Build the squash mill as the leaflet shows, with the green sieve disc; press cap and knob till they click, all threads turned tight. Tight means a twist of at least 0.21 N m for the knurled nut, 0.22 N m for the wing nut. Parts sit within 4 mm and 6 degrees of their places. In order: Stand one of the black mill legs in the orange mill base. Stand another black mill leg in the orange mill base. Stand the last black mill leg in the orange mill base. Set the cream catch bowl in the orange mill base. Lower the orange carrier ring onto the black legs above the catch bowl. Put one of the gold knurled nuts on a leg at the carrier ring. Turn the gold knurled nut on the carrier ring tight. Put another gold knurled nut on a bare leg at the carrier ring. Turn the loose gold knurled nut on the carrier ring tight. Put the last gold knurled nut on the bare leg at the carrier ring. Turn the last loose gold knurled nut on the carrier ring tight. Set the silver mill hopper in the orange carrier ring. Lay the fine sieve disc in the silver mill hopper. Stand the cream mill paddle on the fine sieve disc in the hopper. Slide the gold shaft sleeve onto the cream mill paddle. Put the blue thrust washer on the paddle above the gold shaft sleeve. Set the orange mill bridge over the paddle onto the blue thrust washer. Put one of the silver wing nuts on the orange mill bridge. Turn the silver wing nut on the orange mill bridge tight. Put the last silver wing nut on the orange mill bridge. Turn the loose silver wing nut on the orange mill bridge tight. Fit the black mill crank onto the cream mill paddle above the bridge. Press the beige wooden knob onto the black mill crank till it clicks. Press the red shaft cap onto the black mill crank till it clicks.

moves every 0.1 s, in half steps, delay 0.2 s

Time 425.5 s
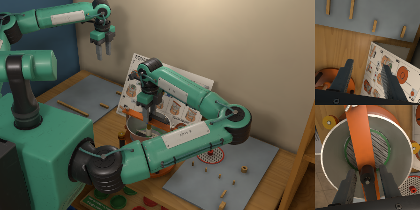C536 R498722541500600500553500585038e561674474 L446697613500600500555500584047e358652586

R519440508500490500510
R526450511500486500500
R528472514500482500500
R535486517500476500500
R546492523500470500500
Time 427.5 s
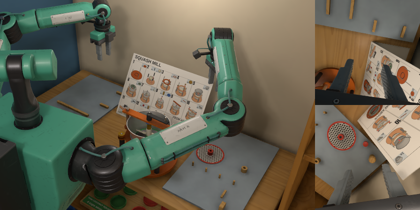C536 R565703573499600500460500591048e557673483 L446697613500600500555500584047e357652586

R526504513500482498500
R522528510500488498500
R520556510500492500500
R518582510500492500500
R518596510502492500500
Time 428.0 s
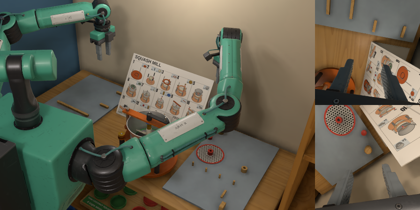C536 R572707576500600500447500585048e555673487 L446697613500600500555500584047e357652586

R515604507502492498500
R513604505500494498500
R510606502500496500500
R507604503500496500500
R504594501
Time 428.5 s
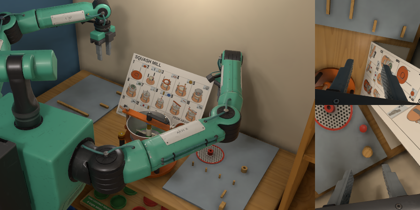C536 R577736579499600500442500581048e557687488 L446697613500600500555500584047e357652586

R502578500
R500558498
R498540500
R498520500
hold
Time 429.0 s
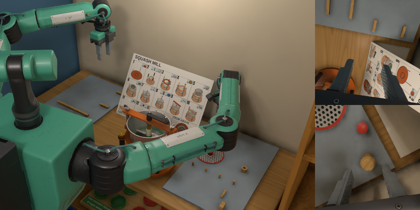C536 R579755579500600500441500580048e557696488 L446697613500600500555500584047e357652586

hold
hold
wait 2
R496496497500498500500
hold
hold
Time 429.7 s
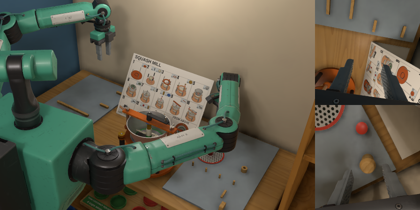C536 R579756579500600500441500580048e557696488 L446697613500600500555500584047e357652586

R496516499
R496534499
R498540500
R498532498502502498500
R496522497
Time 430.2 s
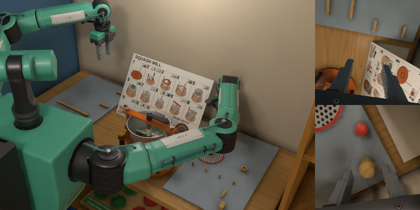C536 R579762579499600500440500580048e556699489 L446697613500600500555500584047e357652586

R496514497500500500500
R498508498
hold
R496498499
R496496499500500500460
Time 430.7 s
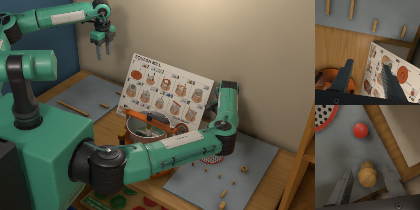C536 R579766579500600500440500580048e556701489 L446697613500600500555500584047e357652586

R496496499500500500460
R498496500500500500460
R498498498500500498490
R498498498500500498490
R496496497500500500490
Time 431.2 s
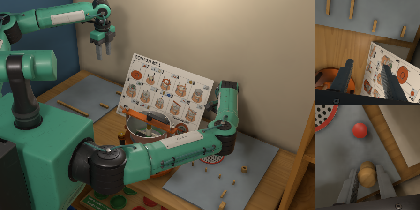C536 R579766579499600500440500580029e556701489 L446697613500600500555500584047e357652586

hold
hold
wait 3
R498476498
R496452497
R494420497e500462500
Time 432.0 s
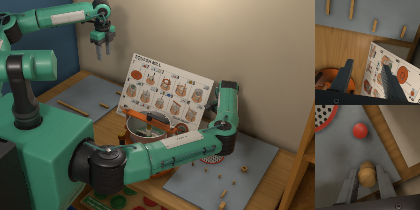C536 R578766579500600500440500580029e556701489 L446697613500600500555500584047e357652586

R494400497
R493386495
R491390494500500500500
R491392494
R489400494
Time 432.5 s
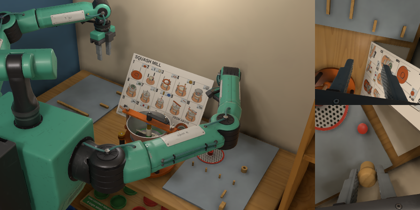C536 R578746579500600500440500580029e557691487 L446697613500600500555500584047e357652586

R487422491
R484442489
R472460478
R455468467500500502500
R436466451
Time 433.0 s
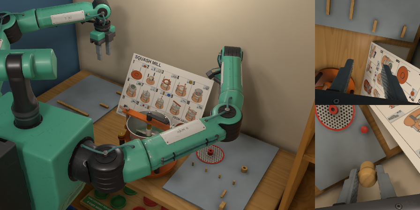C536 R575724577500600500440500580029e558682486 L446697613500600500555500584047e357652586

R422460442502500502500
R416456437e516484448
R413456434
R413456436
R413456436499500504500
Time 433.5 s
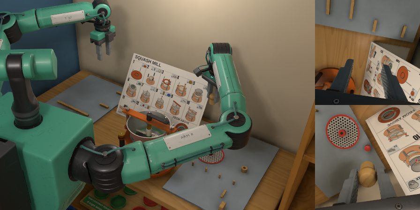C536 R557714563499600501440499580029e563678470 L446697613500600500555500584047e357652586

R413456436
R413456434
R411456434500498502500
R411456436e499478482
R414456439499500504500
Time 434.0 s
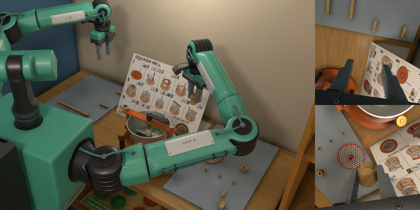C536 R538704549498600502440498580029e565676463 L446697613500600500555500584047e357652586

R418460439
R429472447
R443488458500500502500
R462506474
R482518488
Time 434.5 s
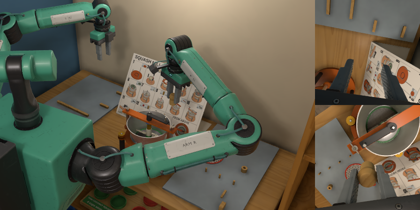C536 R517695534497600502440497580029e564672458 L446697613500600500555500584047e358652586

R493516495
hold
hold
hold
R498514500502500498500
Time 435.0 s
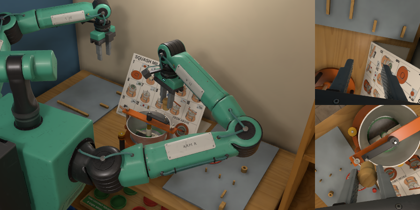C536 R513698530496600502440496580029e565673457 L446697613500600500555500584047e358652586

R500530500503500496500
R500536500503500496500
R498534498e503510494
R496526497e501502496
R496516499e500502502
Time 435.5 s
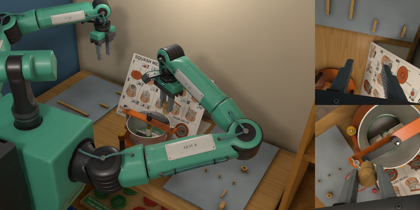C536 R513703530498600503440496580029e565675457 L446697613500600500555500584047e358652586

R496510499
R498510500
R498508500
R498506498
R496504497500500498500
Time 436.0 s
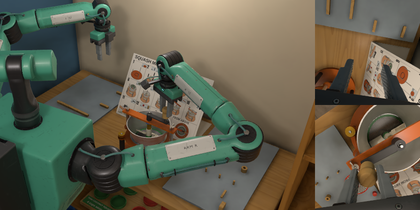C536 R513708531498600503440496580029e566676456 L446697613500600500555500584047e358652586

hold
R496498499
hold
hold
R498508498
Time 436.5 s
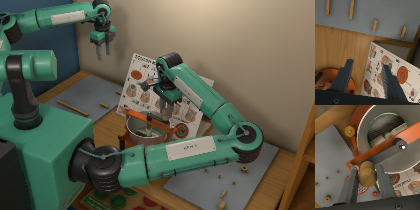C536 R513709531499600503440497580029e566676456 L446697613500600500555500584047e358652586

R496516497
R498520498502500502500
R498518500503500505500
R500516498503500505500
R499514496505500505500
R498516498505500507500
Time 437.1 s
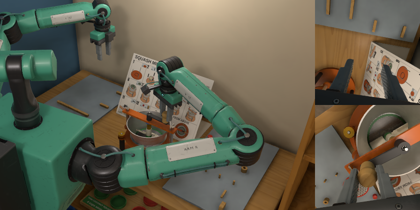C536 R513713530497600505440494580029e567679453 L446697613500600500555500584047e358652586

R498520498503500507500
R500524498503500507500
R500526498503500507500
R498524498
hold
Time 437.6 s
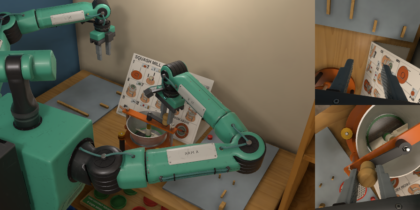C536 R513715530492599509441488580029e567681449 L446697613500600500555500584047e358652586

hold
hold
R496516501495500493500
R494508501492500488500
R491500502489500484500
R489494504491500484500
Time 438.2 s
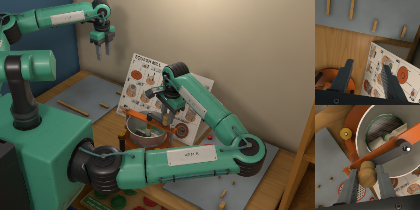C536 R514715530492599510441487580029e567682449 L446697613500600500555500584047e358652586

R489490504491500484500
R491486502493500484500
R491486502494500489500
R492490500497500493500
R494496499
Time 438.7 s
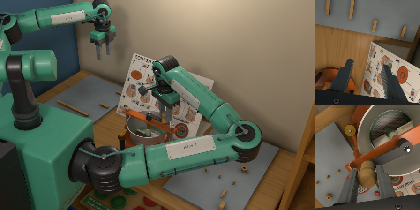C536 R513713531505600501440502580029e566677459 L446697613500600500555500584047e358652586

R496502497504500503500
hold
hold
hold
hold
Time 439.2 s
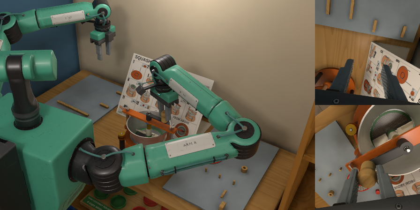C536 R512713531507600501440504580029e565677460 L446697613500600500555500584047e357652586

hold
R496500499500500500519
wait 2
R498498500
R498486500
R500468500
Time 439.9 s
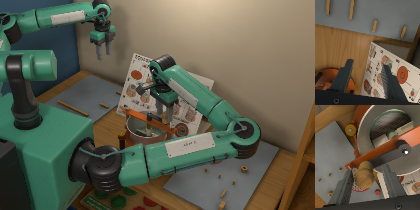C536 R512713531507600501440504580048e565677460 L446697613500600500555500584047e358652586

R506452503500500502500e495478503
R516446511499504504500
R525454519498506508491
R532474523498506508500
R536492525498508510500
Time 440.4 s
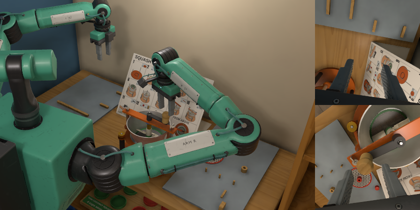C536 R514705532506600500441503581048e565673460 L446697613500600500555500584047e358652586

R539508528496512511500
R548518536495512513500
R563526545495512513500
R573528553497512514500
R579532556495512513500e497516526
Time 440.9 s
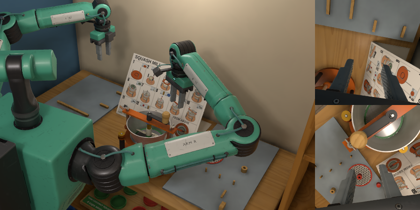C536 R524703540495600497448500585039e565675461 L446697613500600500555500584047e357652586

R577532556495512513500e494512533
R577532556495514515500e490510541
R577532556493514515500e487518555
R577530556493514513500e484516564
R571534554493512513500e479516567
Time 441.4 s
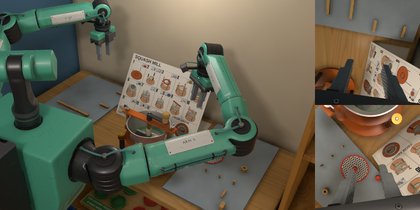C536 R547713555479598493459497591039e563680470 L446697613500600500555500584047e357652586

R561538544494512511500e477514565
R546546535494510509500
R532556525497508506500
R521574516499504504500
R517590509499502504500
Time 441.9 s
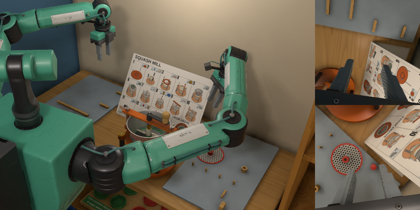C536 R562722566468594490468499595039e560684481 L446697613500600500555500584047e357652586

R511600508500502502500
R507602507498502502500
R505592505
R504582503500502500500
R500562500
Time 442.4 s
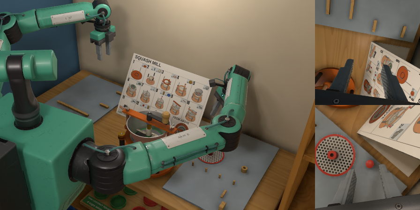C536 R567748570464593489471500596039e557696487 L446697613500600500555500584047e357652586

R498544498
R498524498
hold
hold
hold
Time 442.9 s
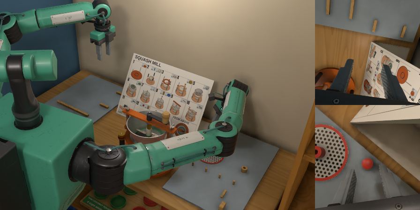C536 R568761570464593490472500596039e557701488 L446697613500600500555500584047e357652586

R491512496
R487528495
R485532495
R487524495
R489518496
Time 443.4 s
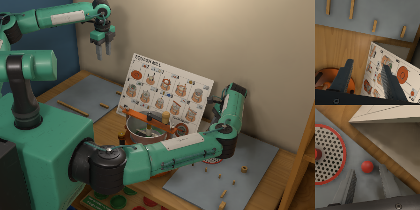C536 R567765570464593490472500596039e557703487 L446697613500600500555500584047e357652586

R491512496
R493506497
R496502499
hold
R496498499500500500461
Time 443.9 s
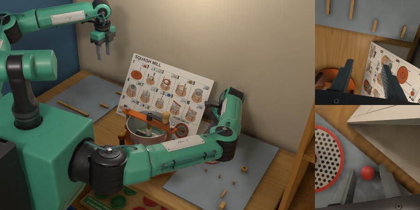C536 R565769569464593490472500596039e557705486 L446697613500600500555500584047e357652586

hold
hold
R498496498
hold
hold
hold
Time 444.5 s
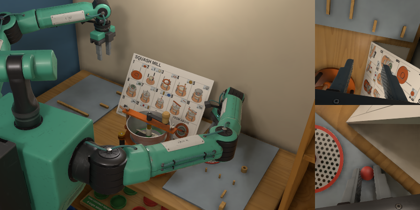C536 R565769570464593490472500596020e557705487 L446697613500600500555500584047e357652586

R496476497
R496450497e501474504
R494420497
R492398498
R491388496
R491386496
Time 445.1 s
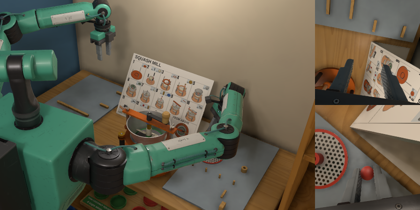C536 R565760569464593490472500596020e558700485 L446697613500600500555500584047e357652586

R487386493
R483392493
R472408486500502500500
R457424481500506500500
R437440469500506500500
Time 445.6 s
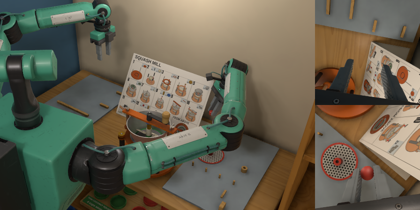C536 R562732568464593490472500596020e559689483 L446697613500600500555500584047e357652586

R418446462500506500500e513480464
R404454457500506502500e513484464
R399456454500508502500e511486465
R399460454500508502500
R399460454500508502500
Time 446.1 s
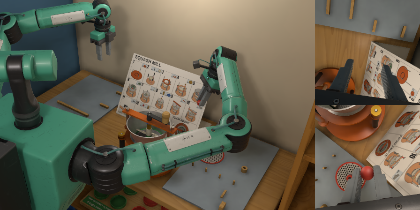C536 R543715560464593492477499597020e563682471 L446697613500600500555500584047e357652586

R399458454500506502500
R399460454500506500500
R400460456500508502500
R404464457498508502500e499480496
R417474464500506502500e496478501
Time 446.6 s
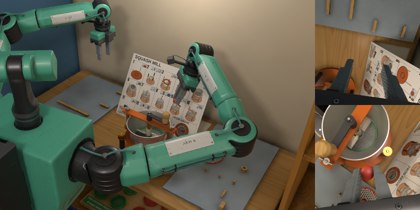C536 R520706549464593495483499599020e564680466 L446697613500600500555500584047e358652586

R432488471500504502500e497488504
R457508481
R479520492
R493518497
hold
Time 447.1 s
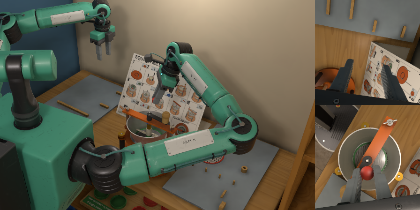C536 R501703541463593496488500599020e564677465 L446697613500600500555500584047e358652586

hold
R498498498
R496500497
R488512498
R480522498
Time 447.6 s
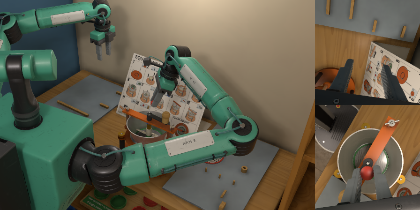C536 R501705541463593496488500599020e564678465 L446697613500600500555500584047e357652586

R480528496
R484528497
R493522497
R496514497
R498510498
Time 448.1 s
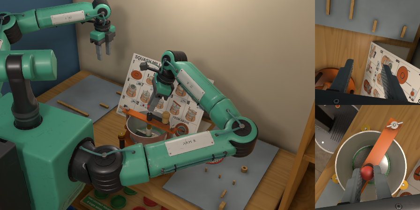C536 R498710541463593496488500599020e565680465 L446697613500600500555500584047e357652586

R498508500
R498506500
hold
hold
hold
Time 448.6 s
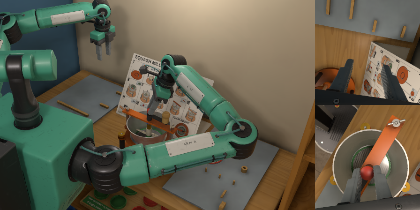C536 R497714541463593496488500599020e565681465 L446697613500600500555500584047e357652586

R494500499
R492506500
R494512499
R496514499
R498514498
R498520498
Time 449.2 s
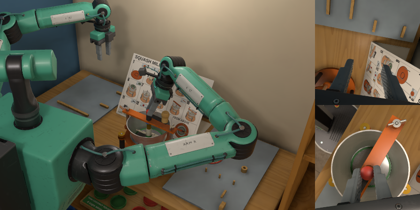C536 R497715541463593496488499599020e565682465 L446697613500600500555500584047e357652586

hold
R498520500498500498500
hold
hold
R496514497
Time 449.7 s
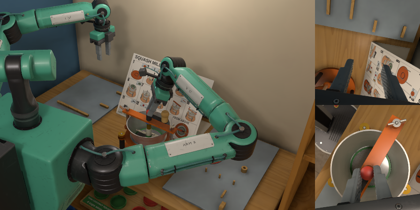C536 R497716541463593496488499599020e565683465 L446697613500600500555500584047e358652586

R496508497
R496502497
R496498497
R496492497500500500500
R496488497
R498488498
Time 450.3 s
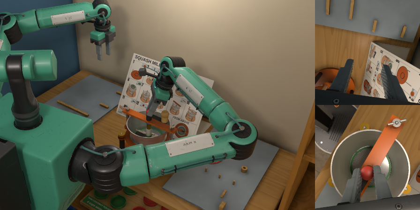C536 R497716541463593496488500599020e565682466 L446697613500600500555500584047e358652586

hold
hold
R496498497
hold
hold
hold
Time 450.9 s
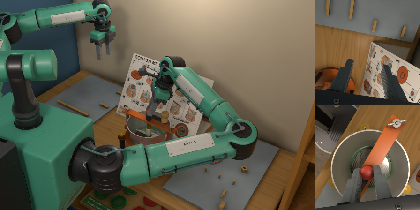C536 R497715541463593496488499599020e565682466 L446697613500600500555500584047e357652586

R498498500500500500500
hold
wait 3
R496498497500500500518
hold
hold
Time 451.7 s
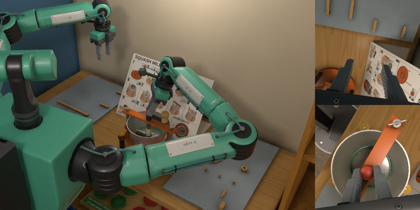C536 R497715541463593496488499599020e565682466 L446697613500600500555500584047e357652586

hold
R502486500
R512462502
R514444501
R509442496500500498500
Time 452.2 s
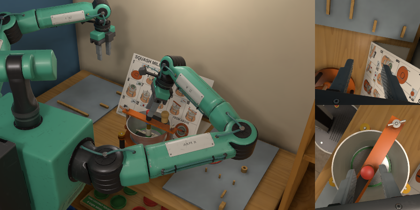C536 R498712541463593496488499599038e565682466 L446697613500600500555500584047e357652586

R495444483500500490500
R477442461502500480500
R464438442504500470500e487440502
R458436431505500464500
R458440431505500464500
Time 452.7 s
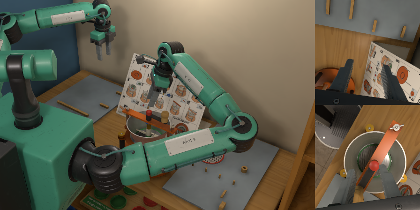C536 R497699536472596497488500599038e564676466 L446697613500600500555500584047e357652586

R465448440504500470500
R474468456502500478500
R483492470501500486500
R491504482500500492500
hold
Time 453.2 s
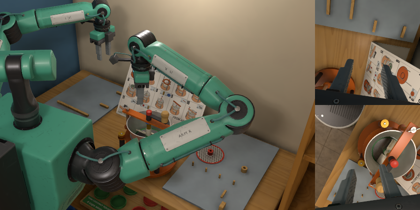C536 R488687521499600501488499599038e559660467 L446697613500600500555500584047e358652586

hold
hold
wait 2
R498500500
hold
hold
